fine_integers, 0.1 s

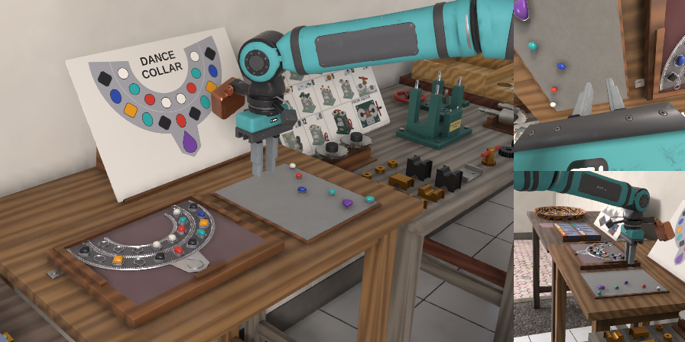R 776 54 894, 0 0 -100, 34 94 1, 25. Camera 255 1126 1450, 40 -81 -43, -89 -45 1
77607,5415,89437,5400,30932,81,2500

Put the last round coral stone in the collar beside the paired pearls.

75827,-1645,88320,5401,30925,-36,2500
